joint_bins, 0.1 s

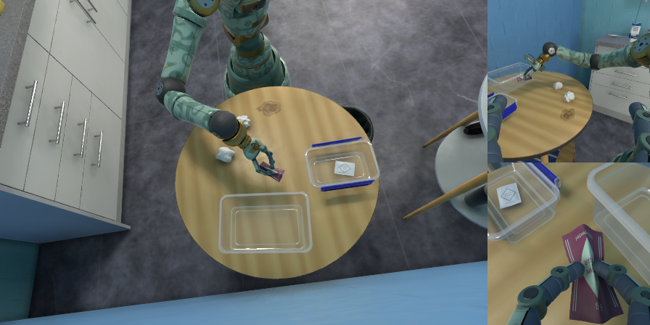R joints 35 57 -12 96 67 -65 84, 504 -325 95, 66 23 -71, 32 -95 0, 4, tips 0 6 95, 0 21 97. L joints 56 39 -6 100 -50 89 -129, 379 133 309, -15 -98 -12, -99 15 -1, 83, tips 0 50 96, 0 -49 97. Torso joints 267. Camera 738 -477 800, -38 13 -92, 65 75 -16

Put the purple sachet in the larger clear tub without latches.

145 124 124 105 131 123 112 0 128 128 128 128 128 128 128 128 128 128 128 128 128 255 128 128 128 128 128 128 128
